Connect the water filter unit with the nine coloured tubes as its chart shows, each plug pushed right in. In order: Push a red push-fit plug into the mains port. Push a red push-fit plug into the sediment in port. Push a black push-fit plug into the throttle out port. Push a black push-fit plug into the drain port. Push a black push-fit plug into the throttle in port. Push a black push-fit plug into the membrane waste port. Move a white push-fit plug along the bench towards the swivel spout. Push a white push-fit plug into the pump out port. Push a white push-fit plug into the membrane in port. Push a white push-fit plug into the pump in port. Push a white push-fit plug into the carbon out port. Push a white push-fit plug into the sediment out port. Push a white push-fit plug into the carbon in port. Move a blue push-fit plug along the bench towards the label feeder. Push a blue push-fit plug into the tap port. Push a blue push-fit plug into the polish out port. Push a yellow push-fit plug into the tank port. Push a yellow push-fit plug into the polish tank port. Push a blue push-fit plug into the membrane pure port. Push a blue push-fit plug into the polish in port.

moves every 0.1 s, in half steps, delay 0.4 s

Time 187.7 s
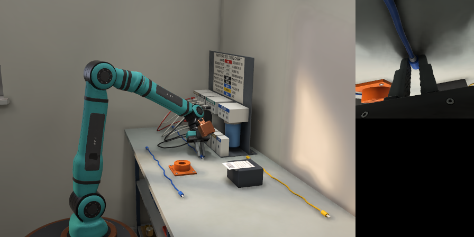C514 R529654683515579440597500524013

R497486482
R495472460500502500500
R491466424500504500500
R487468396500506500500
R485480375499506498500
R485488367499506498500
R484496363499506498500
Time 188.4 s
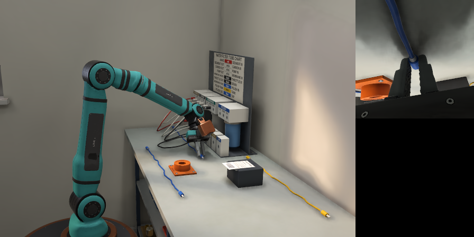C514 R529651677514579440597500524013

R484496363500506500500
R484498363498506501500
R482498364498506501500
R482498364498506501500
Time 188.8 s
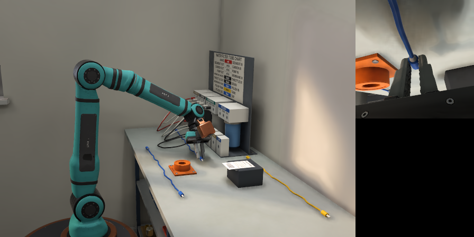C514 R527649656513579440598500520013

R484496363499506498500
R484498363498506499500
R484498365498506499500
R484498365498506499500
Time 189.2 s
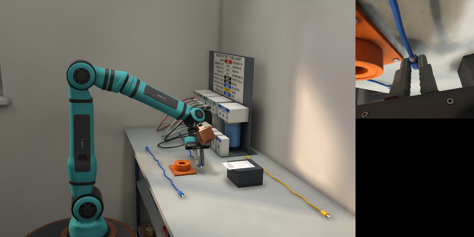C514 R525649633510579440599500517013

R484498365498506501500
R484498363498506501500
R484498363498506501500
R484498363498506499500
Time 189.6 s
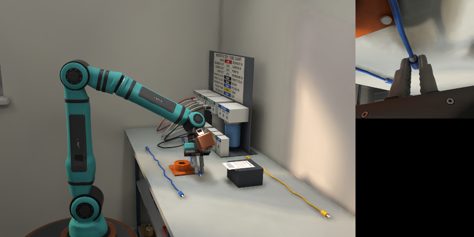C514 R523649610508579439599500513013

R484498365498506499500
R484498365498506499500
R484496365498506501500
R484498363498506501500
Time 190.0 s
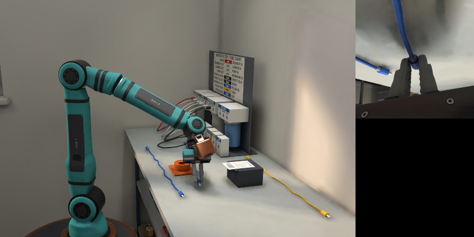C514 R521649587506579439600500509013

R483502368498506501500
R486510384
R488514406498504499500
R491518432
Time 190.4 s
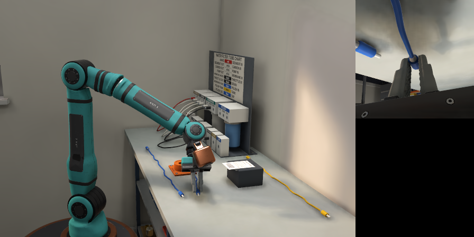C514 R519649564504579439600500506013

R494518456
R495514476
R498510486500500500500
R498504494
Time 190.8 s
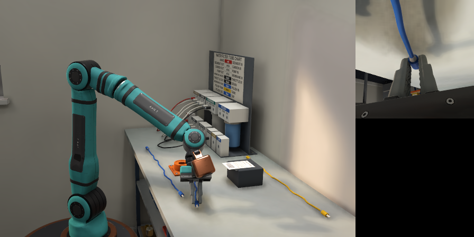C514 R517652547502579439600500503013

hold
hold
hold
hold
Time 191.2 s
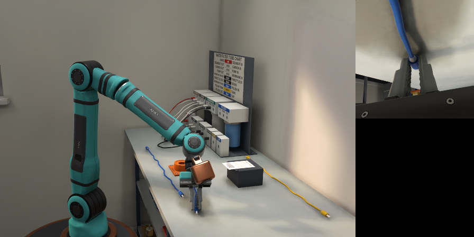C514 R517654543502579438600500503013

hold
R499498502
hold
hold
R499496502500500500516
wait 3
R497484503500498500500
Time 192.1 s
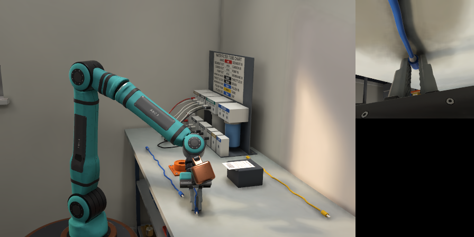C514 R517654543502579438600500503022

R498460507500494500500
R499440519502484499500
R500432535502472499500
R502438549504460499500
R502452558504454499500
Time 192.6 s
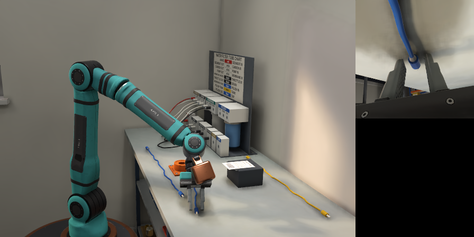C514 R517653544502579439600500504029

R503466562504452501500
R503476562504452501500
R504480563504452501500
R504482565504452501500
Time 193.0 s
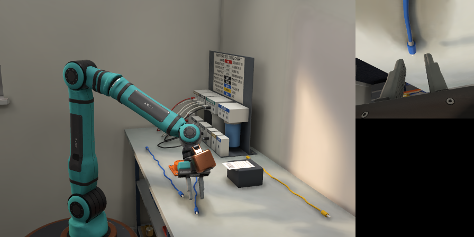C514 R517643550512580441598500520029

R505484567502452501500
R503486570502452501500
R504486572504450501500
R502486572504450501500
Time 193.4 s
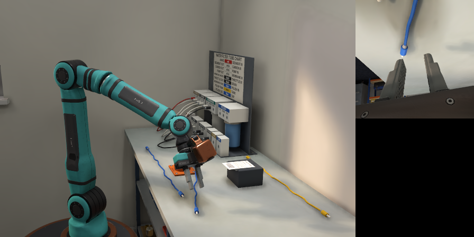C514 R518639560527581448588500547029

R502486572504452501500
R502488574503452503500
R504488574503452503500
R504488574503452503500
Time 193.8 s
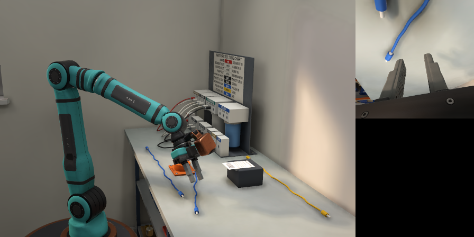C514 R519637572539582459571500570029

R502488574503452503500
R502490574503450503500
R502490572503450503500
R502490572503450503500
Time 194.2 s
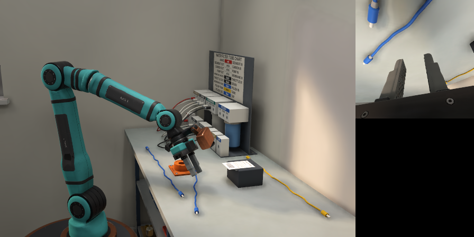C514 R519635584547584472549501587029

R502492572503452503500
R502492572503452503500
R501494570502452506500
R501494568502452506500
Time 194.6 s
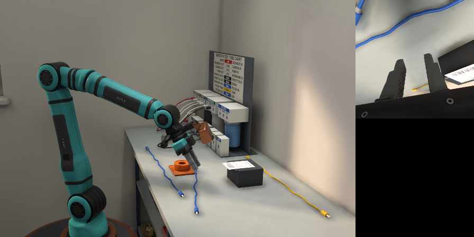C514 R520634596551585487523501597029

R501494568501450504500
R499494569501450504500
R499494569501452504500
R499496569501452504500
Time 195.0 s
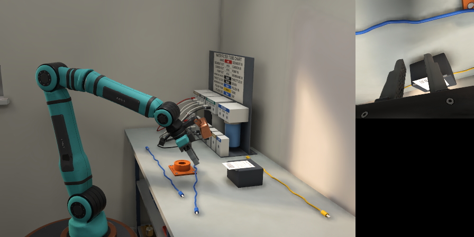C514 R520633608551586502495501600029

R499498569499452504500
R499498569499450504500
R499496569499450504500
R499496569499452504500
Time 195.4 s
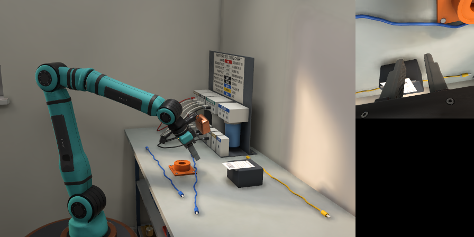C514 R520632620546587515467501594029

R499498569499452504500
R499500569499452504500
R499500569499450504500
R497500570499452504500
